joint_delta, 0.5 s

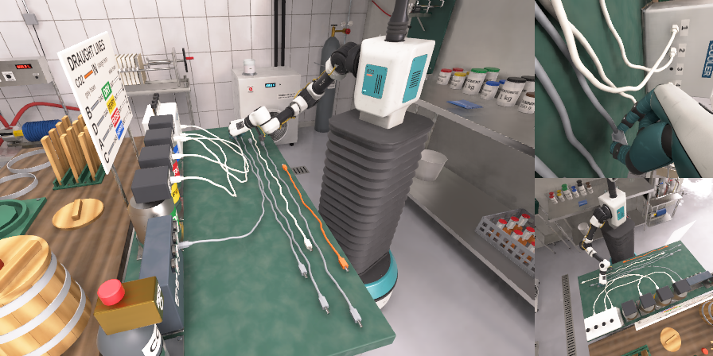R joints -18 46 103 -13 -66 28, 345 -575 830, -19 -67 -72, 96 -27 0, 4, tips 15 32 124, 16 59 125, 7 44 64, -10 41 57, -21 41 52. Torso joints 344. Base. Camera 987 562 1444, -50 -66 -56, -80 60 -1

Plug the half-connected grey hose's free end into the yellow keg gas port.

R569465603535449339496t504533485i506468483m500501499r499503498l500500500 B500500500
